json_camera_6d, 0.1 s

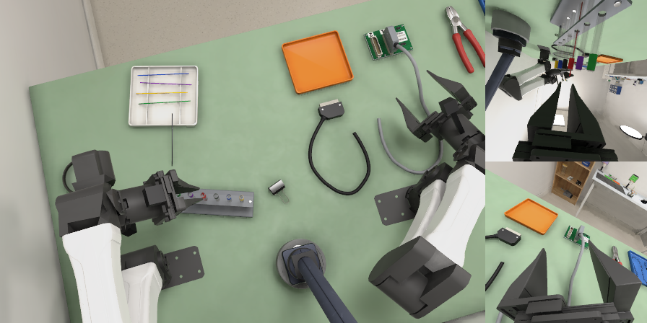R 353 -149 866, -41 -73 56, 66 -65 -38, 75. L -88 63 784, 86 -18 48, -30 -93 20, 18. Camera 934, 0 -21 -98
{"right": {"position": [0.353, -0.149, 0.866], "rotation": [-0.636, -0.212, -0.742, 0.657, -0.654, -0.376], "gripper": 0.075}, "left": {"position": [-0.088, 0.063, 0.784], "rotation": [-0.408, 0.314, 0.857, -0.300, -0.933, 0.198], "gripper": 0.018}}

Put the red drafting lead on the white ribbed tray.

{"right": {"position": [0.353, -0.149, 0.866], "rotation": [-0.636, -0.212, -0.742, 0.657, -0.654, -0.376], "gripper": 0.075}, "left": {"position": [-0.082, 0.063, 0.794], "rotation": [-0.407, 0.313, 0.858, -0.277, -0.937, 0.211], "gripper": 0.018}}
